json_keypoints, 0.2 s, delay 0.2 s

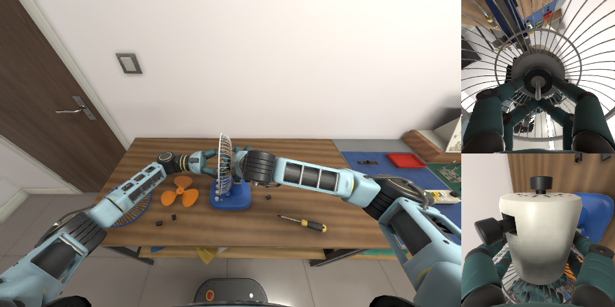R 498 -34 236, 65 14 -75, -75 1 -66, 81, tips 19 -46 131, 19 51 131, -19 51 131, -19 -47 131. L 493 17 245, -6 -100 8, 89 -2 45, 33, tips 18 25 131, 19 -25 131, -19 -6 126, -19 6 126. Base. Head 0 47. Camera 135 2 680, 68 0 -73, 0 -100 0
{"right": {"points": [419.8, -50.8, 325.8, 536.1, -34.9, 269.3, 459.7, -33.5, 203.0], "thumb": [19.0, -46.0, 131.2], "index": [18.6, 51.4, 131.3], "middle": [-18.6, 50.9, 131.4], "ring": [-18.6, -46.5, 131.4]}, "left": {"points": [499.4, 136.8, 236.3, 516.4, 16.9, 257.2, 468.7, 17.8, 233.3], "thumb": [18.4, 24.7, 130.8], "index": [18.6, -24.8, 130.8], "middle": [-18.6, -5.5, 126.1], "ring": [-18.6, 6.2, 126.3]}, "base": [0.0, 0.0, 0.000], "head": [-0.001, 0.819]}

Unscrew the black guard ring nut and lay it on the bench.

{"right": {"points": [419.0, -51.3, 327.3, 529.7, -35.6, 265.9, 464.5, -34.7, 209.3], "thumb": [18.9, -8.0, 124.3], "index": [17.6, -9.6, 113.3], "middle": [-19.6, -10.1, 114.4], "ring": [-19.6, 10.4, 113.4]}, "left": {"points": [503.2, 136.4, 236.8, 521.1, 16.5, 244.5, 483.0, 17.2, 249.1], "thumb": [18.5, 7.7, 125.8], "index": [17.6, -1.0, 121.9], "middle": [-18.6, 0.6, 123.0], "ring": [-18.6, 0.2, 123.4]}, "base": [0.0, -0.1, 0.000]}
